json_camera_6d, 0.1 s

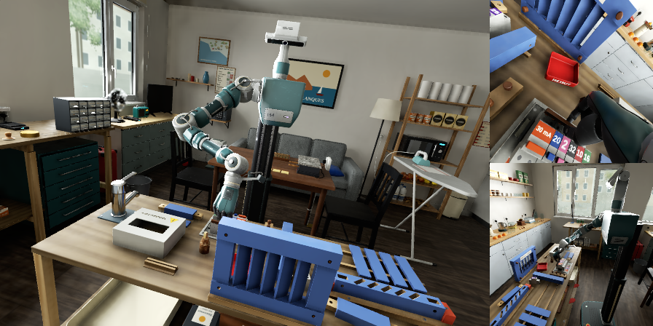R -62 224 882, -11 87 49, -25 45 -86, 0, tips 15 37 124, 16 56 126, 7 45 63, -10 43 56, -22 42 51. Base. Camera 546, 14 -95 -29
{"arm": {"position": [-0.062, 0.224, 0.882], "rotation": [0.962, 0.217, -0.165, -0.249, 0.451, -0.857], "gripper": 0.000, "thumb": [0.015, 0.037, 0.124], "index": [0.016, 0.056, 0.126], "middle": [0.007, 0.045, 0.063], "ring": [-0.010, 0.043, 0.056], "little": [-0.022, 0.042, 0.051]}, "base": [0.000, 0.000, 0.000]}

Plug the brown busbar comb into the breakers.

{"arm": {"position": [-0.063, 0.224, 0.880], "rotation": [0.962, 0.216, -0.165, -0.248, 0.450, -0.858], "gripper": 0.000, "thumb": [0.015, 0.037, 0.124], "index": [0.016, 0.058, 0.126], "middle": [0.007, 0.045, 0.062], "ring": [-0.010, 0.041, 0.056], "little": [-0.021, 0.041, 0.052]}, "base": [0.000, 0.000, 0.000]}
